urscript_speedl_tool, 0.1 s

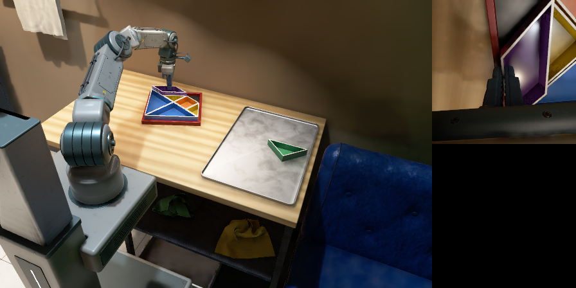R -178 784 1382, 1 100 -2, 0 -2 -100, 3. Base. Camera 834, 3 63 78, 100 -4 0

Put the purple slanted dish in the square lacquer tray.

speedl(in_tool([0.007, -0.006, 0.041, 0.00, 0.00, 0.00]), a=5)
rq_move(254)
set_base([0.000, 0.000, 0.00])
